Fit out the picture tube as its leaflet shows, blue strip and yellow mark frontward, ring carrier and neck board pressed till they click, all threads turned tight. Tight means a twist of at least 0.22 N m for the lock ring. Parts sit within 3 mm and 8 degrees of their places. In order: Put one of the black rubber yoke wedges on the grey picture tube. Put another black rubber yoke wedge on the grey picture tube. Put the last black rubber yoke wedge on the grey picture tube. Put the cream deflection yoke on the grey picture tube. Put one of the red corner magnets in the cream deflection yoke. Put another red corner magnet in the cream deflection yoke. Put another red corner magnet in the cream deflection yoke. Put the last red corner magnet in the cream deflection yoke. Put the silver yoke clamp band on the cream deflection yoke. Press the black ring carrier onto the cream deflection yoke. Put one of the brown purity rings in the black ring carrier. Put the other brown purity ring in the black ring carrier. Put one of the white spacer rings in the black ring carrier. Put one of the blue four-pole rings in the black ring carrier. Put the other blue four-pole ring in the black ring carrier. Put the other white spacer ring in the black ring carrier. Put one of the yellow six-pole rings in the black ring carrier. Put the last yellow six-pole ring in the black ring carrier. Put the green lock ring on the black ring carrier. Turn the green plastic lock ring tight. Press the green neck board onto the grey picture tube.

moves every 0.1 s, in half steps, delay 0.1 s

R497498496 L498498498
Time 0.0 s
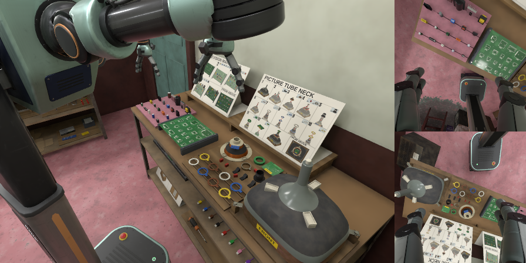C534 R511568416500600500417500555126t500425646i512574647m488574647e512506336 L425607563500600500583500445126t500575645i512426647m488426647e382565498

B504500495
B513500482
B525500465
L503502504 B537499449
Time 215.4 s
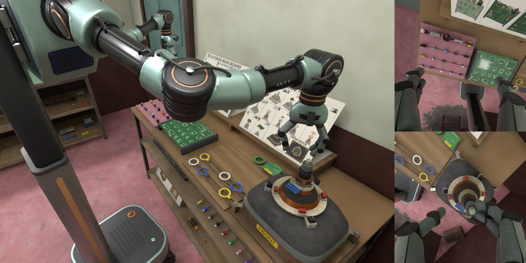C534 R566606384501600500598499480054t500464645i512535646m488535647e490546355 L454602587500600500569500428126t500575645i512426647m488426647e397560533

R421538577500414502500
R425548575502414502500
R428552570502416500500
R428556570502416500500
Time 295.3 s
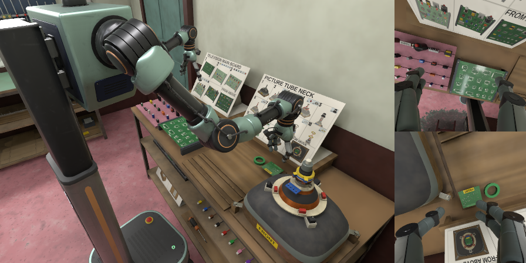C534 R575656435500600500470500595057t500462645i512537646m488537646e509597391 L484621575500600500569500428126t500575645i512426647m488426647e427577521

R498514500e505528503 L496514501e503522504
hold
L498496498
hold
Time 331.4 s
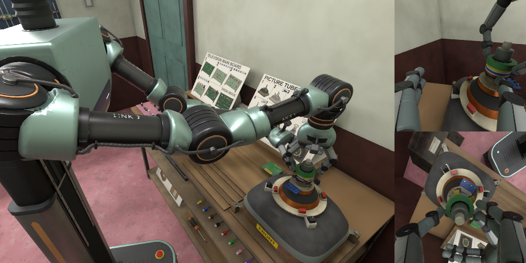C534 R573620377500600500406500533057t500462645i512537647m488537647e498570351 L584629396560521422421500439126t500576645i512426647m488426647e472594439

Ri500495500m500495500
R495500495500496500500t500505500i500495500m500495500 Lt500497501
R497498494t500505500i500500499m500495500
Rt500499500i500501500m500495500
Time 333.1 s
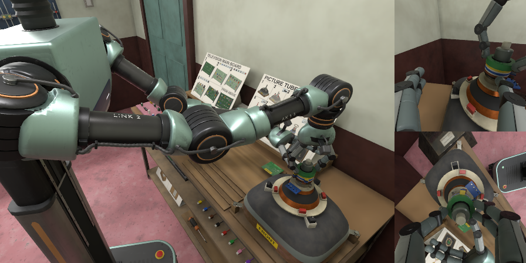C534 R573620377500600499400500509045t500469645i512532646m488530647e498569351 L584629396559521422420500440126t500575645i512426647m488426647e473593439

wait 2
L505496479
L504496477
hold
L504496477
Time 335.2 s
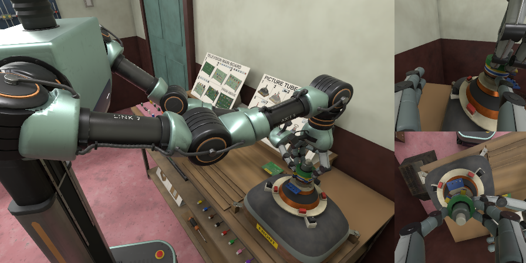C534 R573620376501600500481500598045t500469645i512532647m488530647e498571350 L584629396558521422420500440126t500575646i512426647m488426647e473593439

R495498495500610500500
R495498495502610500500
R495498497502610500500
R497500496502608500500
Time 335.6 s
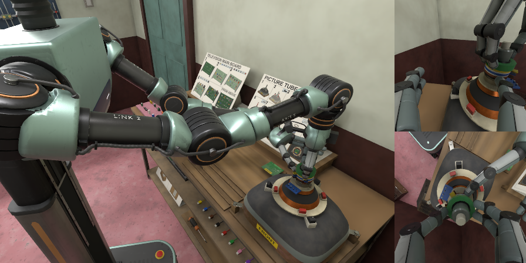C534 R573620376500600499556500583045t500469645i512532647m488530647e498571350 L584629396558521422420500440126t500575646i512426647m488426647e473593439

R497500496500602500500
R497500496502592500500
R497500496502578500500
R497500496502564500500
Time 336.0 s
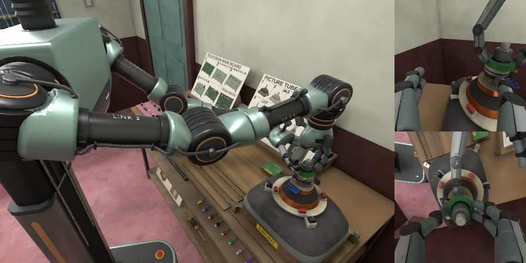C534 R573620376500600500597500524045t500469645i512532647m488530647e498571350 L584629396558521422420500440126t500575646i512426647m488426647e473593439

R499500496500550500500 Lt500496501
R499500496500538500500
R499500496502524500500
L507498479
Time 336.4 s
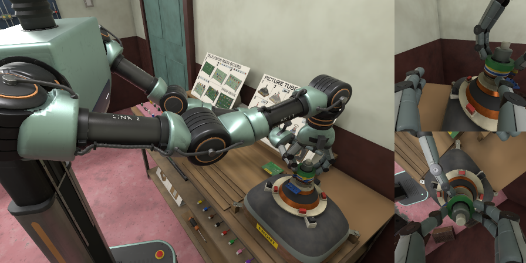C534 R573620376500600499599500486045t500469645i512531647m488529646e498571350 L583629396558521422420500440126t500575645i512426647m488426647e473593439

Lt500497502
R499500496500502502500
hold
hold
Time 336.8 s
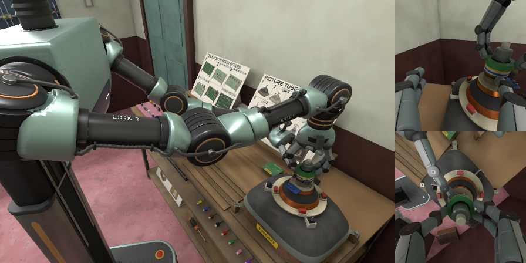C534 R573620376500600499598500481045t500469645i512531647m488529646e498570350 L584629396559521422420500440126t500575646i512426647m488426647e473592439

R499500496502514500500
R499500496502530500500
R499500496502542500500
R499500496502552500500
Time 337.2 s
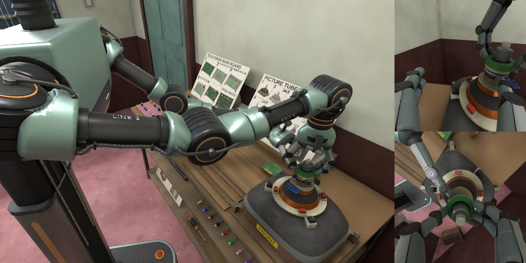C534 R573620376500600500595500468045t500469645i512531647m488529646e498571350 L584629396559521422420500440126t500575646i512426647m488426647e473592439

R499500496500556500500 Lt500496501
R499500496500556500500
R499500496502548500500
R499500496502538500500
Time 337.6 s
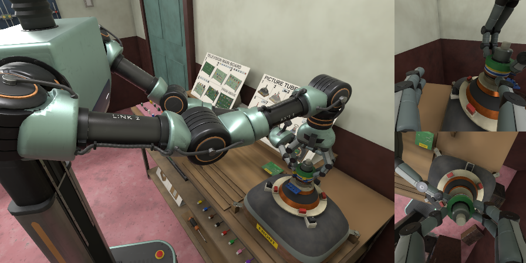C534 R573620376500600499578499438045t500469645i512531647m488529646e498570351 L584629396559521422420500440126t500575645i512426647m488426647e473592439

R501500496502524500500
Lt500496502
hold
hold
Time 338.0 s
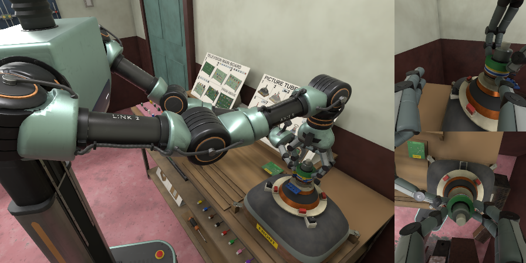C534 R573620377500600499566499425045t500469645i512531647m488529646e498571351 L584629396559521422420500440126t500575645i512426647m488426647e473592439

Rt500510498i500492499m500492499
Rt500501500i500499500m500499500
Rt500499500i500502500m500501500
R499500496t500498500i500503500m500503500
Rt500497500i500504500m500504500
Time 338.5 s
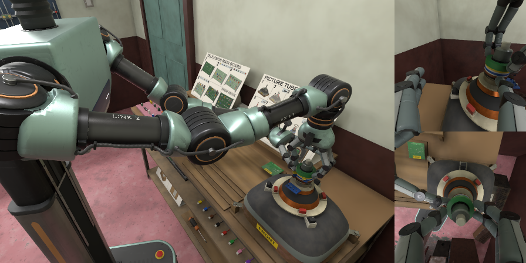C534 R573620377500600499566499425049t500466646i512533647m488531647e498570351 L584629396559521422420500440126t500575645i512426647m488426647e473592439

Rt500493500i500507500m500508500
Ri500505500
Rt500496500
Rm500502500 Lt500495502
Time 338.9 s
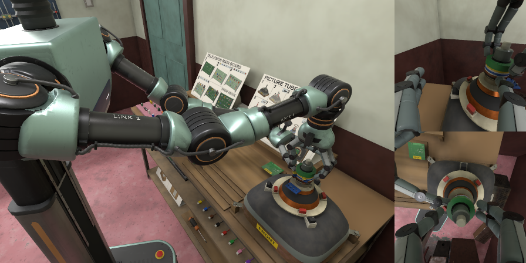C534 R573620377500600500566500425061t500460646i512538647m488538647e498571351 L584629396559521422420500440126t500576645i512426647m488426647e473592439

hold
R499496494500486500500 L503498483
R499492494500462500500 L500498490
R497486494500436500500 L496498501
R497482494500416500500 L493498507
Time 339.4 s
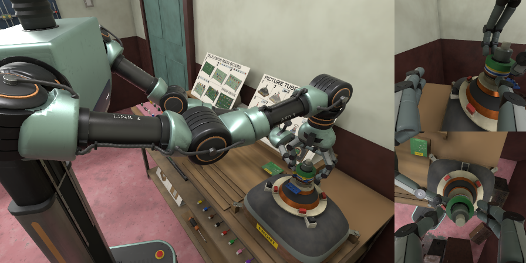C534 R573619377500600500575499433062t500460646i512539647m488539647e498570351 L584629396559521422420500440126t500575645i512426647m488426647e473593439

R495478497500404500500 L487494520
R496474499500400500500 L477490534
R496474501500398500500 L459486551t500501500
R496474501500398500500 L446482565t500503499
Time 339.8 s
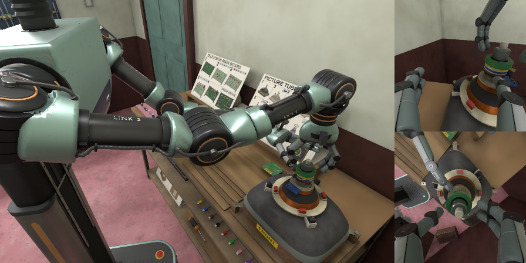C534 R573615376500600500600500492062t500460646i512539647m488539647e498570351 L581628400561521423422500438126t500571647i512426647m488426647e468598440

R496476501500400500500 L437480577t500504498
R496480499500402500500 L434476581
R496484499500402500500 L434476583
R498486498500400500500 L434478581
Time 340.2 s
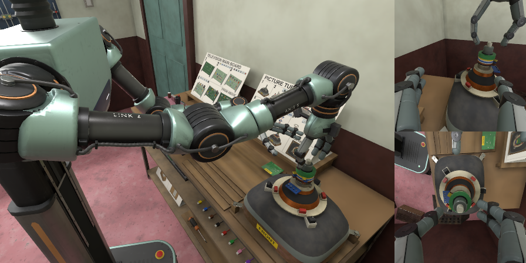C534 R573611376500600500579500561062t500460646i512539647m488539647e499568351 L569624415562521424422500437126t500575646i512426647m488426647e454608448

R498488498500406500500 L441480574
R496490499500422500500 L451482558
R496494499500448500500 L469488537
R497496496500474498500 L486494514
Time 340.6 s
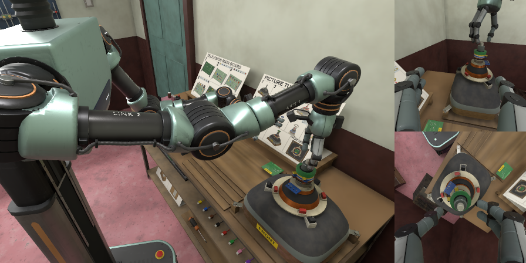C534 R573609376500600500521500598062t500460646i512539647m488539647e499567351 L556620432562521424422500437126t500575645i512426647m488426647e442612461

hold
R497500496500500500500 L497498496
L498498498
hold
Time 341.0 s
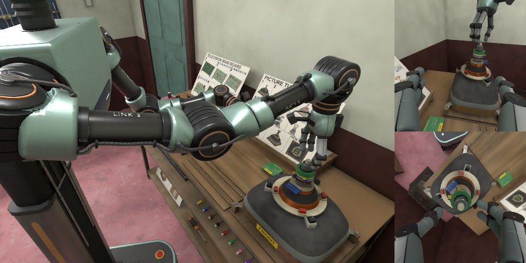C534 R573609376500600500515500599062t500460646i512539647m488539647e499567351 L556620433561521424422500437126t500575645i512426647m488426647e441612462

hold
R496498499
R496498501 L500498498
hold
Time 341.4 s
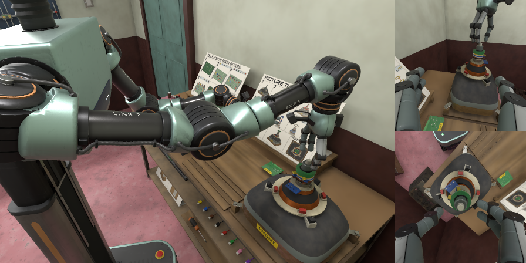C534 R573609376500600500515500599062t500460646i512539647m488539647e499567351 L556620433561521424422500437126t500575645i512426647m488426647e441612462

R496496501
hold
hold
R497510496t500501500i500499500m500499500
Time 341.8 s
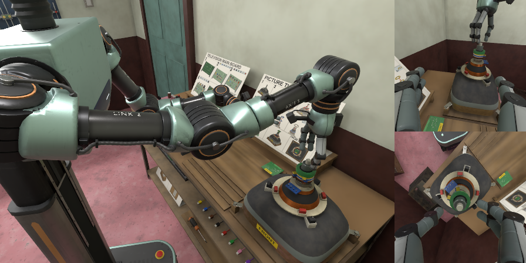C534 R573608377500600500515500599062t500460646i512539647m488539647e499567351 L556620433561521424422500437126t500575645i512426647m488426647e441612462

R497522494
R497532494
R497534496
R495534497
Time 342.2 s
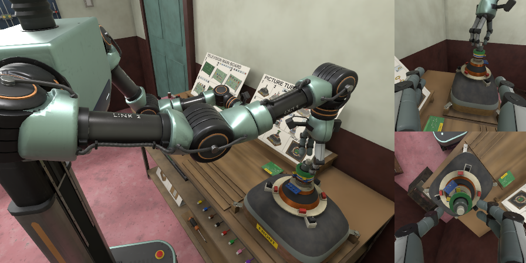C534 R573614376500600500515500599061t500460646i512538647m488539647e498568351 L556620433561521424422500437126t500575645i512426647m488426647e441612462

R495528497
R498518498
R498512498
hold
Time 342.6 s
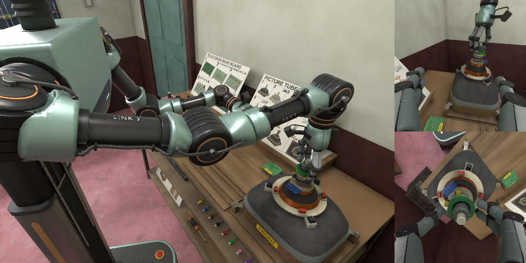C534 R573619376500600500515500599061t500460646i512538647m488539647e498570351 L556620433561521424422500437126t500575645i512426647m488426647e441612462

hold
Rt500504500i500496500m500496500
Rt500505500i500495500m500495500
Rt500505500i500495500m500495500
R496498499t500505500i500495500m500495500
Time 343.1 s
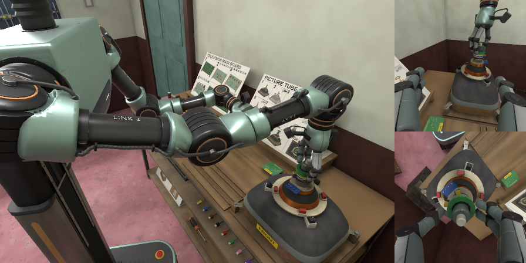C534 R573620376500600500515500599055t500463646i512536647m488536647e498570350 L556620433561521424422500437126t500575645i512426647m488426647e441612462

Rt500505500i500495500m500495500
Rt500505500i500494500m500499500
Rt500504499i500497499m500497499
Rt500512497i500492498m500491498
Rt500519494i500486496m500485496
Rt500520494i500484496m500484496
Rt500520494i500483496m500483496
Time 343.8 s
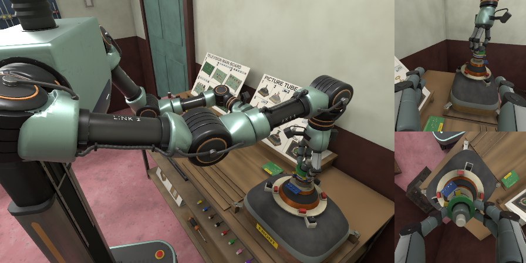C534 R573620376500600500515500599045t500469645i512531646m488532646e498570351 L556620433561521424422500437126t500575645i512426647m488426647e441612462

R496496499500504500500
R496496499500508500500
R495496497500510500500i500484496
R495496497500510500500t500515496i500488498m500488498
Rt500505499i500496499m500496499
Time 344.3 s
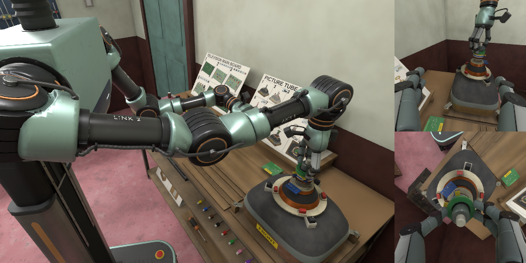C534 R573620376500600500520500598045t500469645i512531646m488531646e498570351 L556620433561521424422500437126t500575645i512426647m488426647e441612462

Rt500499500i500501500m500501500
Rt500498500i500502500m500502500
Rt500497500i500503500m500503500
R498498498t500496500i500504500m500504500
Rt500494500i500505500m500505500
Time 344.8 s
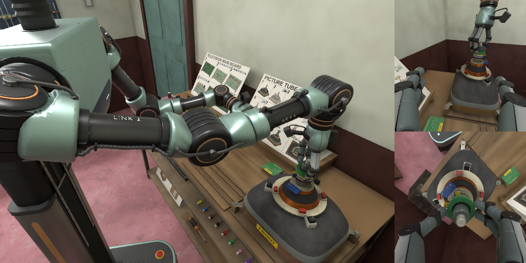C534 R573620376500600500522500598050t500467645i512534647m488534646e498570350 L556620433561521424422500437126t500575645i512426647m488426647e441612462

Rm500503500
Ri500502500m500501500
Rt500499500
hold
R496490499
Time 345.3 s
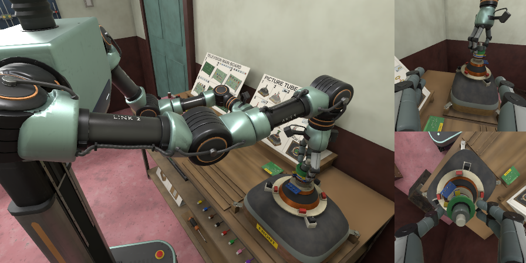C534 R573620376500600500522500598060t500461645i512538647m488538646e498570350 L556620433561521424422500437126t500575645i512426647m488426647e441612462

R496484499
R496474499
R497466496
R497460496
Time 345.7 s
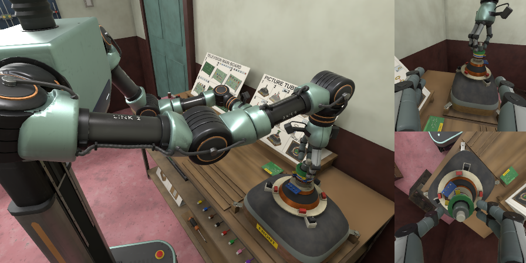C534 R573616376500600500522500598060t500461645i512538647m488538646e498570351 L556620433561521424422500437126t500575645i512426647m488426647e441612462

R498460498
R496470499
R496478499
hold
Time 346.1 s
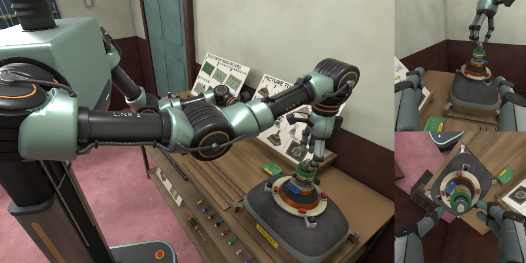C534 R573610376500600500522500598060t500461645i512538647m488538646e499567351 L556620433561521424422500437126t500575645i512426647m488426647e441612462

hold
hold
R498478498t500492500i500509500m500508500
R498456498500498498500t500487500i500513500m500512500
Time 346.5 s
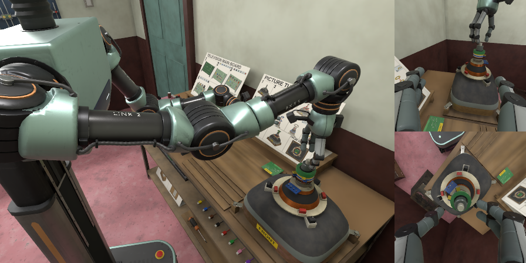C534 R573607376499600500522500598063t500459645i512540647m488539646e499566351 L556620433561521424422500437126t500575645i512426647m488426647e441612462

R496448499t500489500i500511500m500511500
R493456497500498500500
R495470497
hold
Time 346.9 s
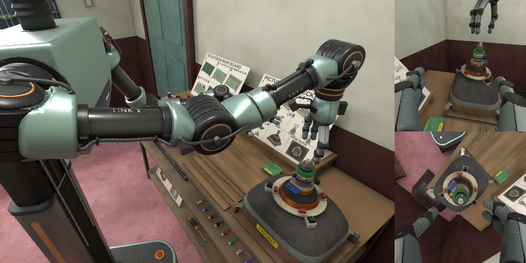C534 R573599376500600500521500598084t500449645i512550647m488550646e500564351 L556620433561521424422500437126t500575645i512426647m488426647e441612462

hold
hold
R498498498
B502500507
B505500519
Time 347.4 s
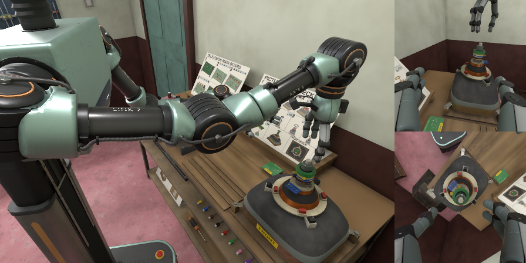C534 R573599376500600500521500598084t500449645i512550647m488550646e500563351 L556620433561521424422500437126t500575645i512426647m488426647e441612462

B509501533
B513501545
B516501556
B519501565
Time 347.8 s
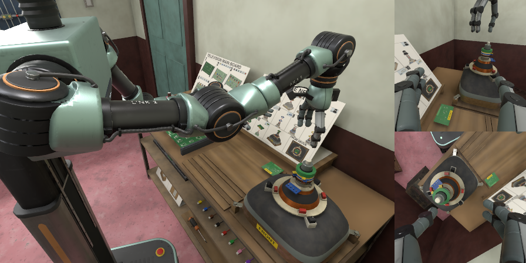C534 R576599395500600500510500599084t500449645i512550647m488550646e506563360 L553620450569521431429500429126t500575645i512426647m488426647e438612465

B520502573
B521503577
B521503578
B522502577
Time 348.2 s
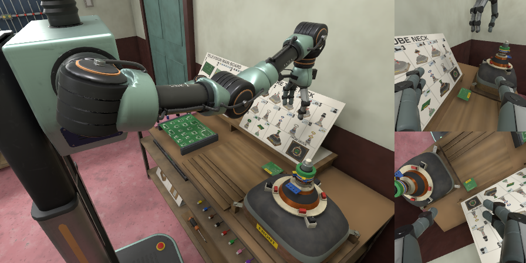C534 R577599433500600500489500599084t500449645i512550647m488550646e515563384 L543620482582521447446500416126t500575645i512426647m488426647e427612473

B520502572
B518502566
B515501556
B513501546
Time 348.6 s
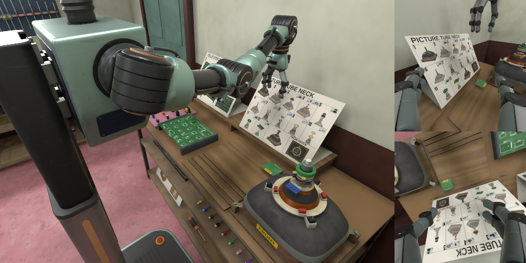C534 R570599471500600500469500595084t500449645i512550647m488550646e519563410 L527620511591521465464500407126t500575645i512426647m488426647e415612478

B509501534
B506500522
hold
hold
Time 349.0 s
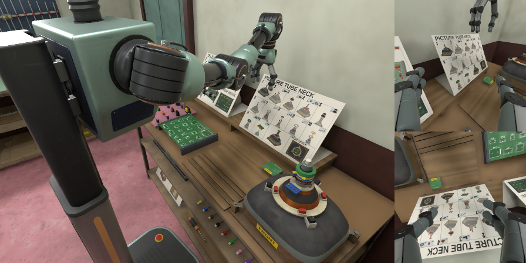C534 R565599486500600499460501592084t500449645i512550647m488550646e520563423 L518620523594521473473500404126t500575645i512426647m488426647e408612480

hold
hold
hold
R502518488
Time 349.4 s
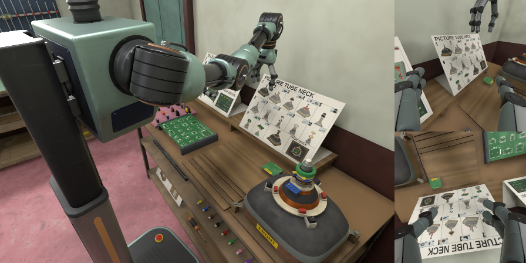C534 R565598485500600500461500592084t500449645i512550647m488550646e520563423 L518620522594521473472500404126t500575645i512426647m488426647e408612480

R506538473500498500500
R510562458500496500500
R512576449500494500500
R511588444
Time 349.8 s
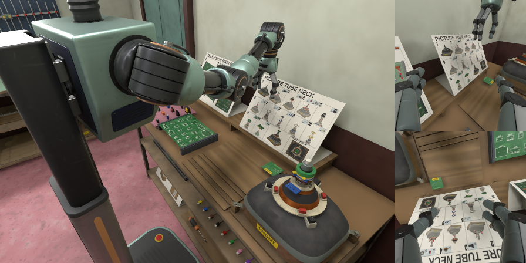C534 R567608480500600500459500591084t500449645i512550647m488550646e519570420 L518620522594521473472500404126t500575645i512426647m488426647e408612480

R514588445500496500500
R514592445500494500500
R514590445500494500500
R512586447500494500500
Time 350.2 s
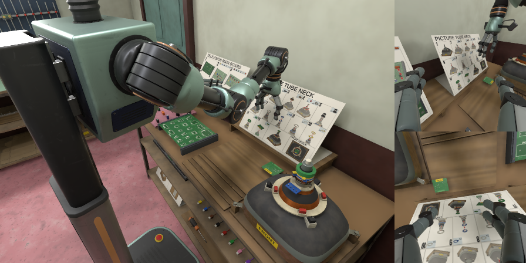C534 R570630467500600500455500589084t500449645i512550647m488550646e517588410 L518620522594521473472500404126t500575645i512426647m488426647e408612480

R514588445
R514588445500496500500
R512586447502494500500
R512588447502494498500
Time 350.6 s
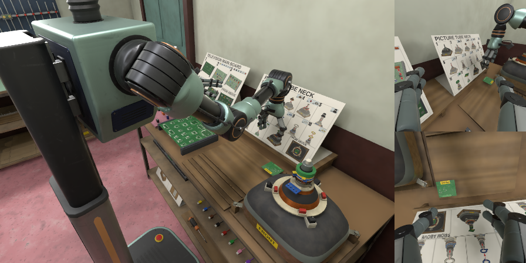C534 R573646458500600500452500588084t500449645i512550647m488550646e517595402 L518620522594521473472500404126t500575645i512426647m488426647e408612480

R512590449500496498500
R513588453500496500500
R512588458500496500500
R505574471500496500500
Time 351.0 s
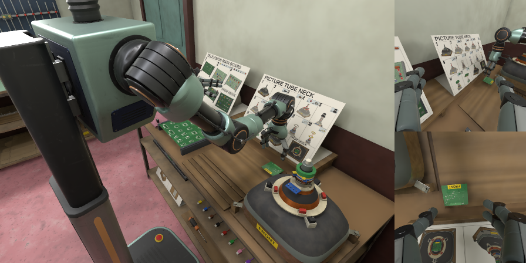C534 R576666447500600500449500586084t500449645i512550647m488550646e517600394 L518620522594521473472500404126t500575645i512426647m488426647e408612480

R504552485
R501526494502498498500
hold
hold
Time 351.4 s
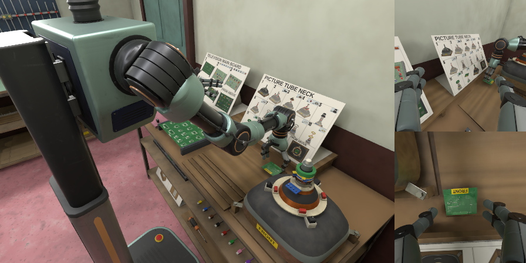C534 R576676445500600500448500585084t500449645i512550647m488550646e518601392 L518620522594521473472500404126t500575645i512426647m488426647e408612480

R498496498500500500500
R498502498
R498518502
R498536502
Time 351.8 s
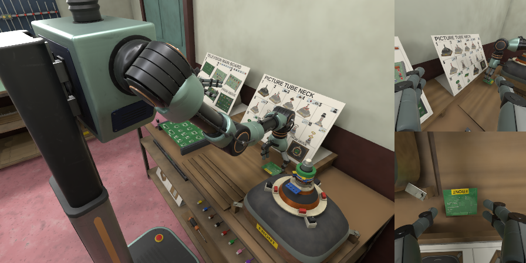C534 R576676445500600500448500585084t500449645i512550647m488550646e518601392 L518620522594521473472500404126t500575645i512426647m488426647e408612480

R498540500
R498532498
R500516498
R498504498
